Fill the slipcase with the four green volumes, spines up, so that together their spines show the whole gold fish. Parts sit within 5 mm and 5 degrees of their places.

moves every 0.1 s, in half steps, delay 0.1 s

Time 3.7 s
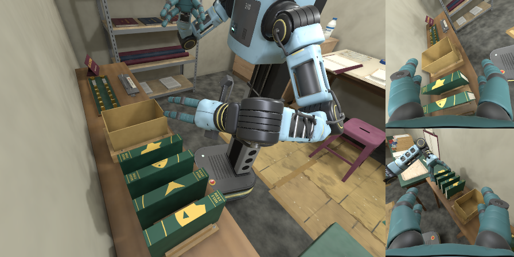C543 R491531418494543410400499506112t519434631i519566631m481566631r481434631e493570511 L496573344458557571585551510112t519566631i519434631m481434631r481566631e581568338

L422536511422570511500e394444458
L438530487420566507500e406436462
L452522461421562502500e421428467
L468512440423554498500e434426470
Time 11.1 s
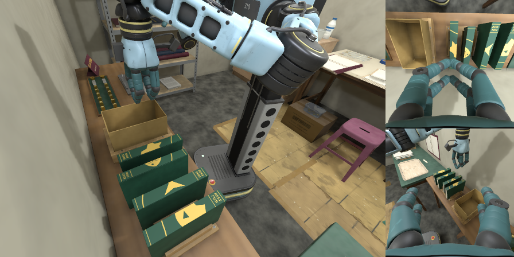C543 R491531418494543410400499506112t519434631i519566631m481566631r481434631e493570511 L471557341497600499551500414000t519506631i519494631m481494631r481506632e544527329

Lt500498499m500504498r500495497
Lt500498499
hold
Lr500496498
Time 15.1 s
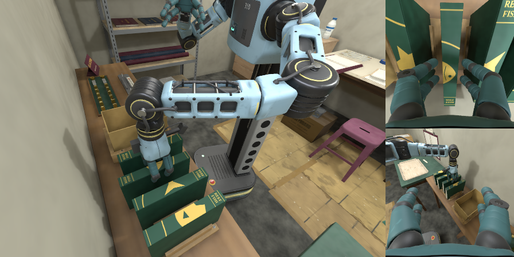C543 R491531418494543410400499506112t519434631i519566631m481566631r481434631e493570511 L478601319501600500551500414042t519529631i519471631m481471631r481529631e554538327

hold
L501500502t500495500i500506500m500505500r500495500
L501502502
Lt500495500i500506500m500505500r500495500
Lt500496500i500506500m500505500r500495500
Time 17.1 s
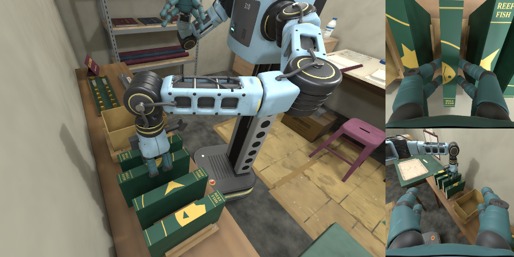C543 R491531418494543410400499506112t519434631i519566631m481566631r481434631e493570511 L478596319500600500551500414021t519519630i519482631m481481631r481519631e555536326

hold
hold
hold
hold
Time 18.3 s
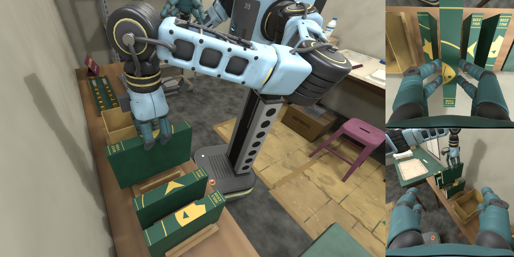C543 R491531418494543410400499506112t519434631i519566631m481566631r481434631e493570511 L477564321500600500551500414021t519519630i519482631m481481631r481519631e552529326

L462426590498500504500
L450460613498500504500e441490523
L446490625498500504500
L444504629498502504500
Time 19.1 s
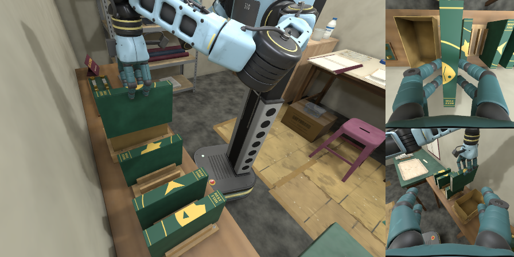C543 R491531418494543410400499506112t519434631i519566631m481566631r481434631e493570511 L461560356497600497551499414021t519519630i519482631m481481631r481519631e533528336

L463504591
L471502570
L484500546499500503500
hold
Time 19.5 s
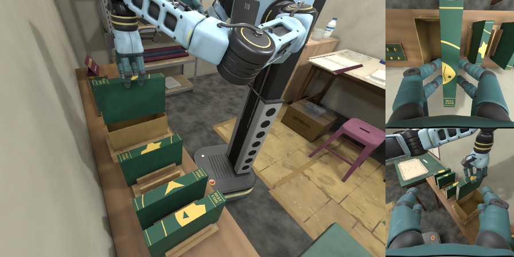C543 R490531418494543410400499506112t519434631i519566631m481566631r481434631e493570511 L455561369495600496551499414021t519519630i519482631m481481631r481519631e525529342

L500496512
hold
hold
hold
L501510502e503498498
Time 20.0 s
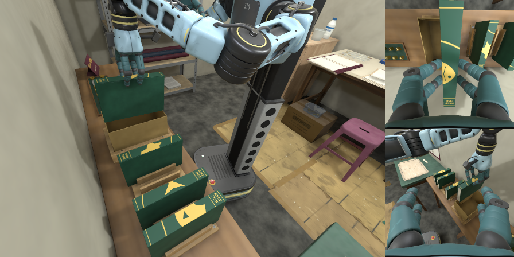C543 R491531418494543410400499506112t519434631i519566631m481566631r481434631e493570511 L455561370494600496551499414021t519519630i519482631m481481631r481519631e525529342

L501524502500498500500
L503532501
L504532500
L510524501
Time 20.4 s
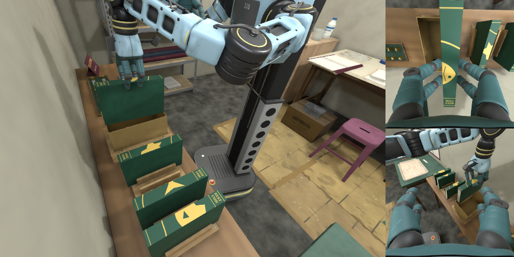C543 R491531418494543410400499506112t519434631i519566631m481566631r481434631e493570511 L455566370495600496551499414021t519519630i519482631m481481631r481519631e526530342

L514516500i500535480
L511512498502500496500
L503516493503500493500
L496528493504500491500
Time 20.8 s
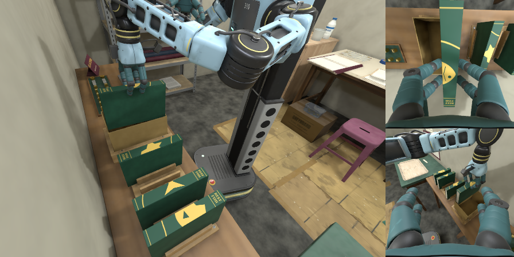C543 R491531418494543410400499506112t519434631i519566631m481566631r481434631e493570511 L456569369495600497551500414021t519519630i519482631m481481631r481519631e527532341

L493546493504500491500
L494570494502500492500
L496588498
L500600500
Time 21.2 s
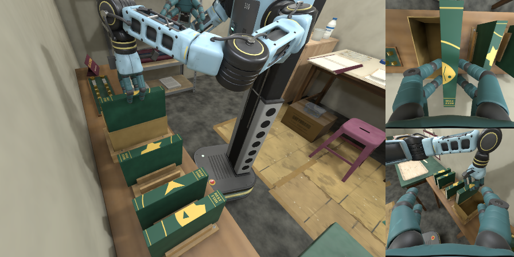C543 R490531418494543410400499506112t519434631i519566631m481566631r481434631e493570511 L455580368501600499551498414021t519519630i519482631m481481631r481519631e526536343

L500598500
L503580501
L503558501
L503534501
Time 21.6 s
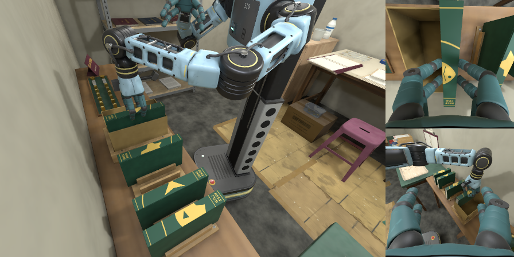C543 R491531418494543410400499506112t519434631i519566631m481566631r481434631e493570511 L454595367501600499551498414021t519519630i519482631m481481631r481519631e526542344

L503516501
L504504502501500502500
hold
hold
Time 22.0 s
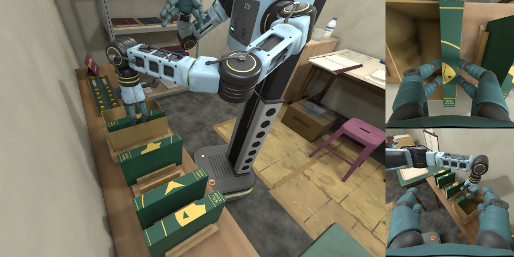C543 R491531418494543410400499506112t519434631i519566631m481566631r481434631e493570511 L454598367501600499551499414021t519519630i519482631m481481631r481519631e527543343

hold
L503498501t500484493i500527486m500525488r500474488
L501500502t500494498i500510497m500509497r500491497
Lt500501500i500499500m500499500r500501500
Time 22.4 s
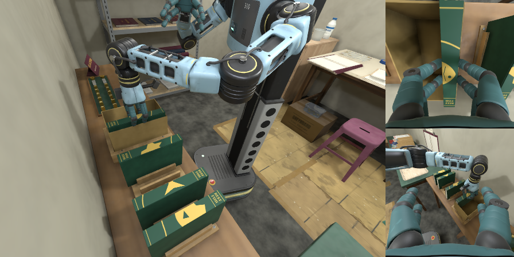C543 R491531418494543410400499506112t519434631i519566631m481566631r481434631e493570511 L454598367501600499551499414022t519520630i519481631m481481631r481520631e527543343

Lt500503500i500497500m500497500r500503500
L504496502t500505500i500495500m500495500r500505500
L504492502t500511501i500489500m500489500r500511500
L504478502i500490500m500491500r500509500
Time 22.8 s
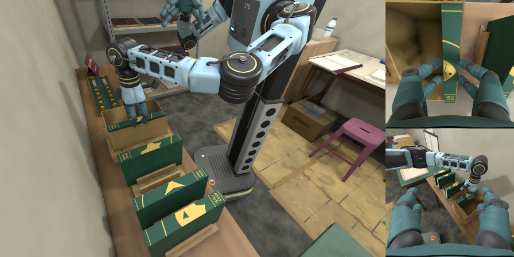C543 R491531418494543410400499506112t519434631i519566631m481566631r481434631e493570511 L454598367501600499551499414034t519526631i519476631m481475631r481525631e527543343

L503458498t500505500i500493500r500506500
L510434486r500502500e503470486
L520422471t500499500i500499500
L540434442
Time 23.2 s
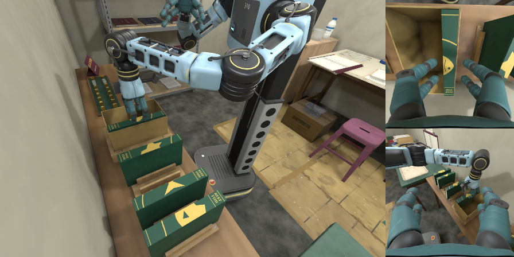C543 R491531418494543410400499506112t519434631i519566631m481566631r481434631e493570511 L456588365500600499551499414045t519531631i519469631m481469631r481531631e528539341

L555456414
L567478395
L570492386
L572498385
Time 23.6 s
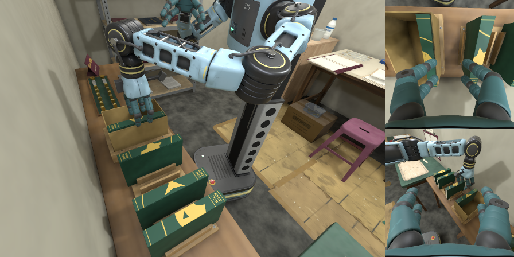C543 R491531418494543410400499506112t519434631i519566631m481566631r481434631e493570511 L466584348500600499551499414045t519531631i519469631m481469631r481531631e539537333

L572500385
L572500385
L573500386500500500500
L573500386
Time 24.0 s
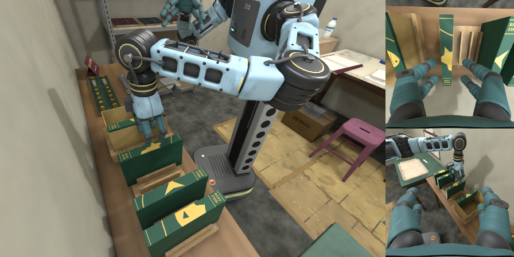C543 R491531418494543410400499506112t519434631i519566631m481566631r481434631e493570511 L477584329500600500551500414045t519531631i519469631m481469631r481531631e552535327

L572498385e564478482
L573500386
L572498385
L571500387
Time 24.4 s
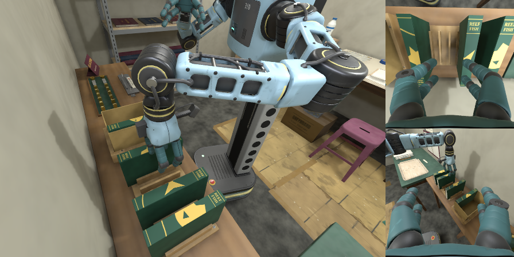C543 R491531418494543410400499506112t519434631i519566631m481566631r481434631e493570511 L487584312500600500551500414045t519531631i519469631m481469631r481531631e563532324

L571500387
L568512394
L560528406
L543552433
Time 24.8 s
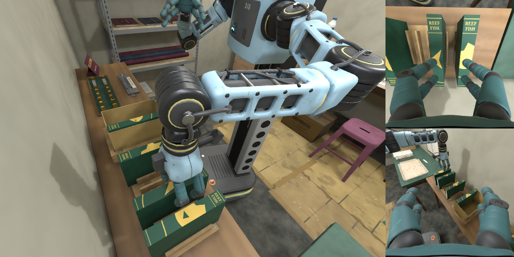C543 R491531418494543410400499506112t519434631i519566631m481566631r481434631e493570511 L499587292500600500551500414045t519531631i519469631m481469631r481531631e569530323

L527566460
L514570484
L507560496
L503540501
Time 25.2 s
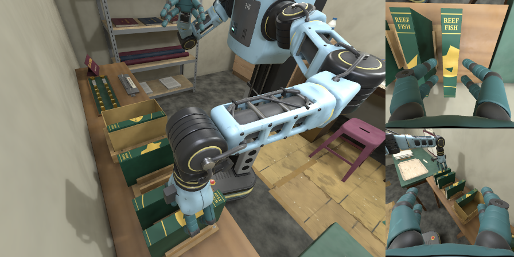C543 R491531418494543410400499506112t519434631i519566631m481566631r481434631e493570511 L501597288500600500551500414045t519531631i519469631m481469631r481531631e569532323

L502520503
L502508503
L502502503500500500500
hold
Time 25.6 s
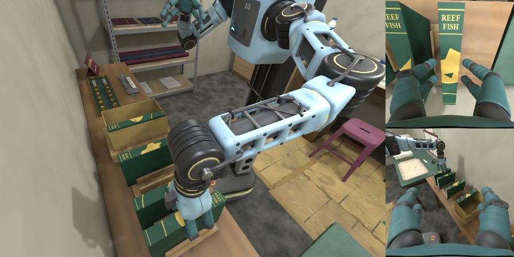C543 R491531418494543410400499506112t519434631i519566631m481566631r481434631e493570511 L501600288500600500551500414045t519531631i519469631m481469631r481531631e568533323

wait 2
Lt500495500i500505500m500505500r500495500
hold
L501500502t500495500i500505500m500505500r500495500
Lt500495500i500506500m500505500r500495500
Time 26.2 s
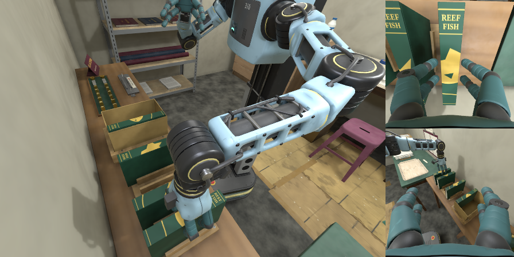C543 R491531418494543410400499506112t519434631i519566631m481566631r481434631e493570511 L501600288500600500551500414038t519527631i519473631m481473631r481527631e568533323

Lt500495500i500506500m500505500r500495500
L502498503t500495500i500506500m500505500r500495500
Lt500500499i500501500m500505500r500495500
Lt500494498i500508497m500508498r500492498
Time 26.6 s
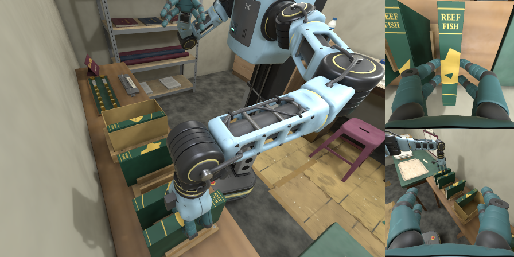C543 R491531418494543410400499506112t519434631i519566631m481566631r481434631e493570511 L501600288500600500551500414029t519523631i519478631m481478631r481523631e568533324

Lt500485494i500522491m500521492r500479492
Lt500477491i500533484m500532485r500468484
Lt500476490i500534483m500534483r500466483
L502494503m500533483
L502478503
L502458503
L502428503
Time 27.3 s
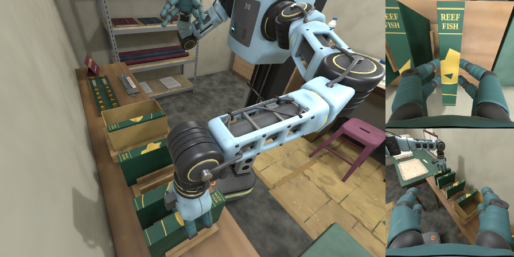C543 R491531418494543410400499506112t519434631i519566631m481566631r481434631e493570511 L501600288500600500551500414026t519521630i519479631m481478631r481521631e569533323

L502404503
L502378503
L502362503
L501354506
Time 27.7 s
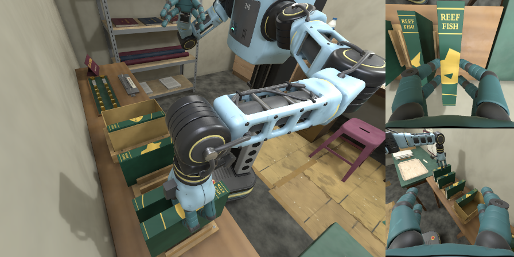C543 R491531418494543410400499506112t519434631i519566631m481566631r481434631e493570512 L501582288500600500551500414026t519521630i519479631m481478631r481521631e570529323

L499354510500494500500e478476499
L487366529500474500500e469476500
L475386551502450499500e464480503
L460422576502428499500
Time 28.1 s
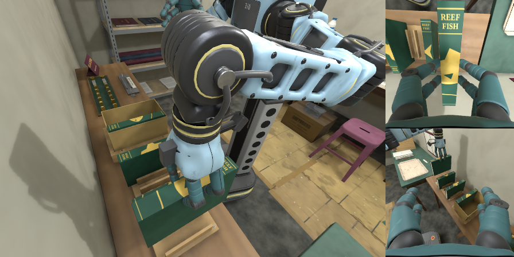C543 R491531418494543410400499506112t519434631i519566631m481566631r481434631e493570512 L499561291500600500561500421026t519521630i519479631m481478631r481521631e566526323

L451456592502412499500
L446482599502404499500
L446496599503400501500
L447500601503398501500
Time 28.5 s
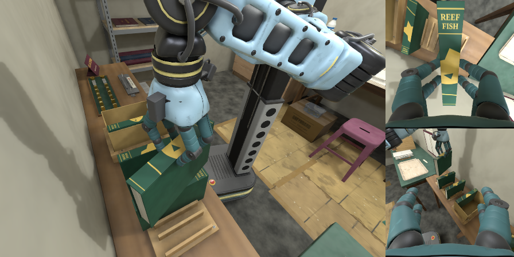C543 R491531418494543410400499506112t519434631i519566631m481566631r481434631e493570512 L492556304501600501589500454026t519521630i519479631m481478631r481521631e561526324

L446502602503398501500
L447502604503398501500e457508510
L445502605504398502500e454506512
L447500604504398502500
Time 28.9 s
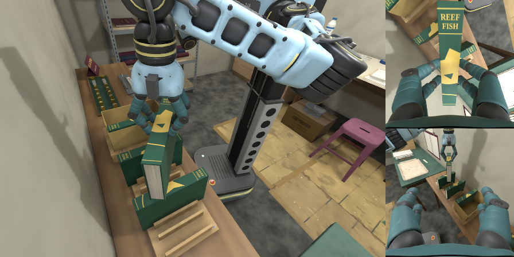C543 R491531418494543410400499506112t519434631i519566631m481566631r481434631e493570511 L483557320500600502600500509026t519521630i519479631m481478631r481521631e554528325

L446500602502398503500
L446500602502398503500
L446500602502398503500
L447500604502398503500
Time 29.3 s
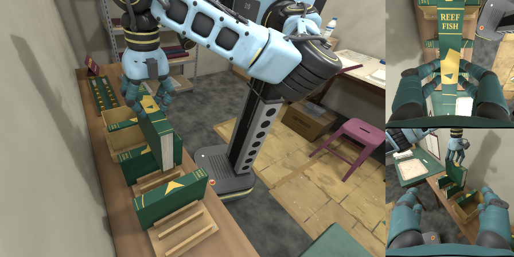C543 R491531418494543410400499506112t519434631i519566631m481566631r481434631e493570511 L472559338497600502574501567026t519521630i519479631m481478631r481521631e546529328

L448500603502398503500t500478491m500534482r500467483e438492529
L448500603502398503500e442490531
L447498601500398504500e434488538
L447498601500398504500e430496546
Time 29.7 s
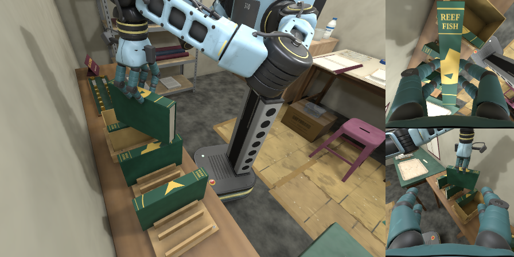C543 R491531418494543410400499506112t519434631i519566631m481566631r481434631e493570511 L465559352496600501533501594026t519521630i519479631m481479631r481521631e536529334

L447500601499398503500e428488552
L451500596499404503500e437484551
L457498586499414503500e442480550
L466496571499430503500
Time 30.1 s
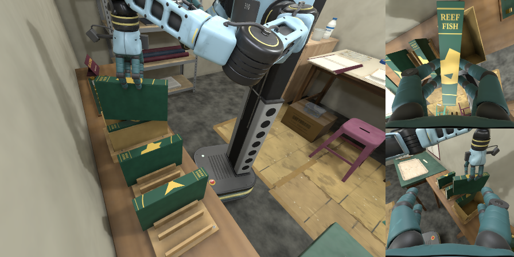C543 R490531418494543410400499506112t519434631i519566631m481566631r481434631e493570511 L455560369495600497472501596026t519521630i519479631m481479631r481521631e525527342

L474496554499446503500
L484494536499466503500
L494496520499482503500
hold
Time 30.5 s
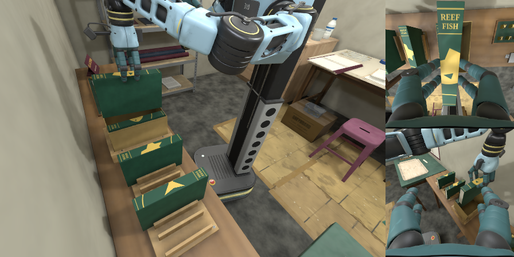C543 R490531418494543410400499506112t519434631i519566631m481566631r481434631e493570511 L451560376495600496450501587026t519521630i519479631m481479631r481521631e521526346

hold
hold
hold
L504508500
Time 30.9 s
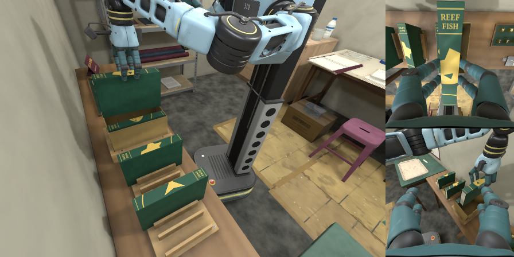C543 R491531418494543410400499506112t519434631i519566631m481566631r481434631e493570511 L451561376495600496449501586026t519521630i519479631m481479631r481521631e521526346

L506524499498500501500
L507532500
L507530500
L510522501
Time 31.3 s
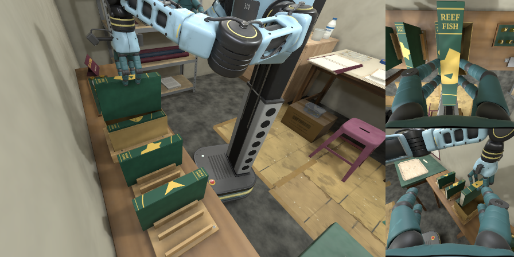C543 R491531418494543410400499506112t519434631i519566631m481566631r481434631e493570511 L452566376495600495449501586026t519521630i519479631m481479631r481521631e522528346

L514514500
L511512498502500496500
L502516496503500493500
L495528492504498491500
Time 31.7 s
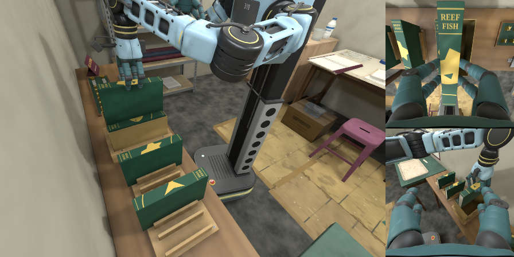C543 R491531418494543410400499506112t519434631i519566631m481566631r481434631e493570511 L453569375496600496449501586026t519521630i519479631m481479631r481521631e522530345

L493544493503500489500
L494566494
L498584497499500494500
L501596497
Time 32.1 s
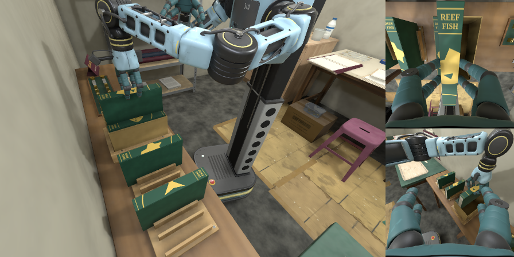C543 R490531418494543410400499506112t519434631i519566631m481566631r481434631e493570511 L451579374501600497449503586026t519521630i519479631m481478631r481521631e521534347

L502594499t500479492i500534482e501534509
L502576499e500524507
L504554500
L504532500
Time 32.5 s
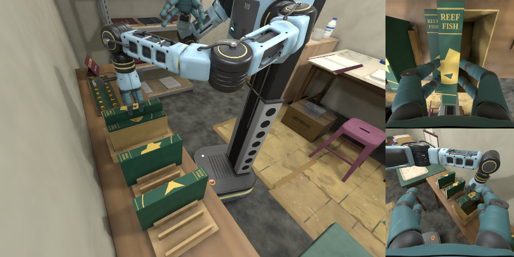C543 R490531418494543410400499506112t519434631i519566631m481566631r481434631e493570511 L451594374502600497449504586026t519521630i519479631m481478631r481521631e522539348

L504516500
L503506501501500502500
hold
hold
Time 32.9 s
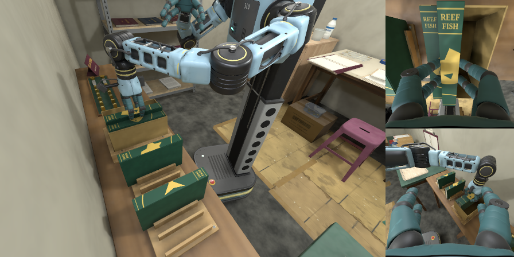C543 R491531418494543410400499506112t519434631i519566631m481566631r481434631e493570511 L451596374501600498449502586026t519521630i519479631m481478631r481521631e522540347

hold
L504494502497500499500
hold
hold
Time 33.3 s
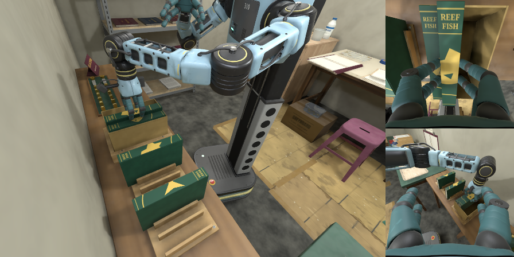C543 R491531418494543410400499506112t519434631i519566631m481566631r481434631e493570511 L451596374501600498449503586026t519521630i519479631m481478631r481521631e522540347

L503498501t500489497i500519493m500519493r500482493
Lt500501500i500501500m500499500r500499500
Lt500502500i500498500m500498500r500502500
Lt500504500i500496500m500496500r500504500
L504498502t500505500i500494500m500494500r500505500
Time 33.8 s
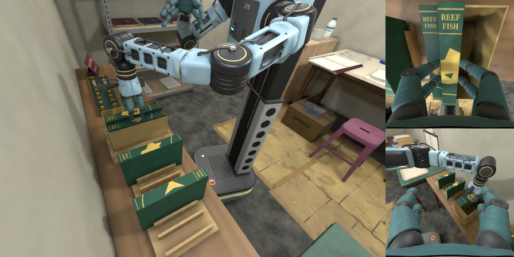C543 R491531418494543410400499506112t519434631i519566631m481566631r481434631e493570511 L451596374502600497449503586030t519524630i519477631m481476631r481523631e522540348

L504496502m500495500r500505500
L503478501
L507456496r500502500
L517436478
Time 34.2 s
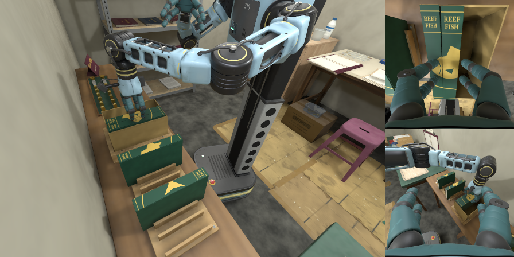C543 R491531418494543410400499506112t519434631i519566631m481566631r481434631e493570511 L451594374502600497449504586040t519528630i519472631m481472631r481528631e522539347

L530432453501500502500
L549446423503500501500
L563470400503500501500
L569488384503500501500e580488436
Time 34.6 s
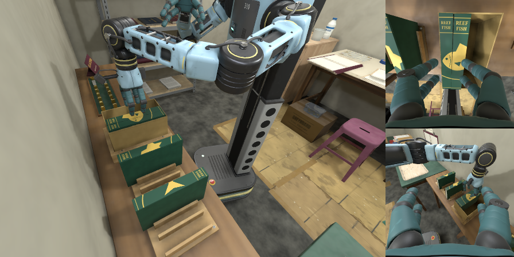C543 R491531418494543410400499506112t519434631i519566631m481566631r481434631e493570511 L456585365501600498449502586041t519528630i519472631m481471631r481529631e529536339

L573500379503500501500
L570512386503500501500
L565528396
L548550426
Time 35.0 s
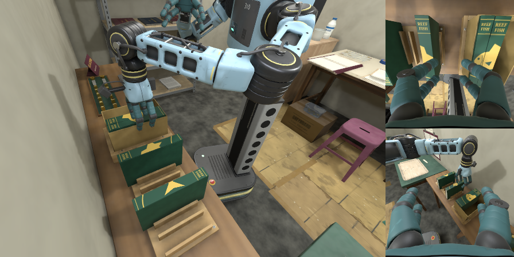C543 R491531418494543410400499506112t519434631i519566631m481566631r481434631e493570511 L468586344500600500449500586041t519528630i519471631m481471631r481529631e543535330

L530568453500500500500
L515572479
L507564493
L504542500
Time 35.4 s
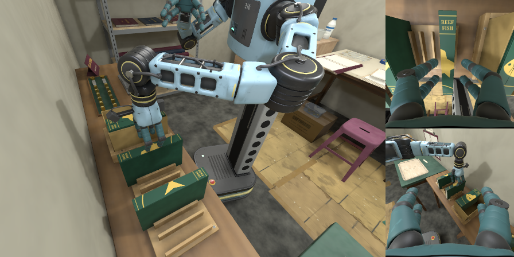C543 R491531418494543410400499506112t519434631i519566631m481566631r481434631e493570511 L472596338500600500449500586041t519528630i519471631m481471631r481529631e548538329

L504522502
L502508503
hold
hold
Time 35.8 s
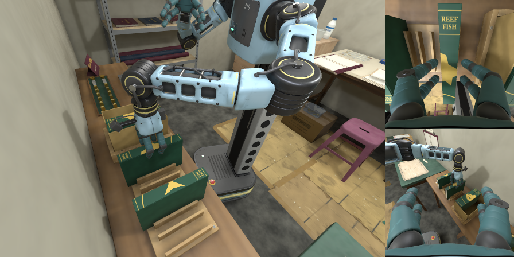C543 R491531418494543410400499506112t519434631i519566631m481566631r481434631e493570511 L472600338500600500449500586041t519528630i519471631m481471631r481529631e548539329

hold
L501500502t500496501i500505500m500505500r500495500
L501502502
Lt500496500i500505500m500505500r500495500
L502502503t500495500i500505500m500505500r500495500
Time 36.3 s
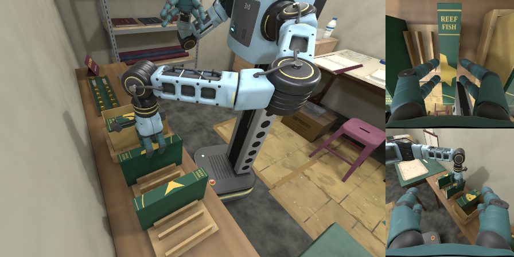C543 R491531418494543410400499506112t519434631i519566631m481566631r481434631e493570511 L472600338500600500449500586034t519525631i519475631m481475631r481525631e548539329

Lt500495500i500505500m500505500r500495500
Lt500495500i500501500m500505500r500495500
Lt500499500i500501500m500501500r500499500
Lt500491497i500515495m500514495r500487496
